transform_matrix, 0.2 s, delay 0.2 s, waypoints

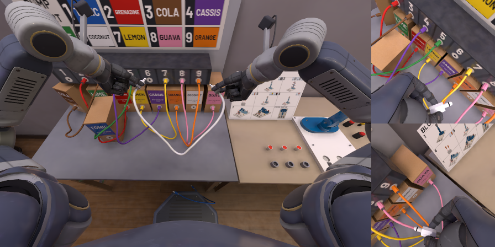R 463 -112 1148, 21 80 -55, 38 -59 -71, 5, tips 14 33 124, 16 60 125, 7 45 63, -10 42 56, -22 41 51. L 467 163 1167, 22 -74 -63, -47 -65 60, 4, tips 16 -34 124, 16 -60 125, 7 -45 63, -10 -43 56, -22 -42 51. Base. Head 0 55. Camera 106 0 1449, 57 0 -82, 0 -100 0
right matrix: 0.900 0.381 0.211 0.463 0.061 -0.591 0.805 -0.112 0.431 -0.711 -0.555 1.148; gripper: 0.005; thumb: 0.014 0.033 0.124; index: 0.016 0.060 0.125; middle: 0.007 0.045 0.063; ring: -0.010 0.042 0.056; little: -0.022 0.041 0.051
left matrix: 0.858 -0.466 0.218 0.467 -0.163 -0.649 -0.743 0.163 0.488 0.602 -0.633 1.167; gripper: 0.004; thumb: 0.016 -0.034 0.124; index: 0.016 -0.060 0.125; middle: 0.007 -0.045 0.063; ring: -0.010 -0.043 0.056; little: -0.022 -0.042 0.051
base: 0.000 0.000 0.000
head: 0.000 0.960

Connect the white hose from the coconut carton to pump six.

right matrix: 0.914 0.299 0.275 0.497 -0.053 -0.584 0.810 -0.111 0.403 -0.755 -0.518 1.075; gripper: 0.000; thumb: 0.017 0.051 0.118; index: 0.019 0.043 0.119; little: -0.021 0.040 0.052
left matrix: 0.872 -0.254 0.419 0.539 0.132 -0.702 -0.700 0.181 0.472 0.666 -0.578 1.117; gripper: 0.000; thumb: 0.020 -0.064 0.110; index: 0.021 -0.030 0.110; ring: -0.011 -0.044 0.055; little: -0.021 -0.042 0.051
base: 0.000 -0.001 0.001
head: 0.001 0.958
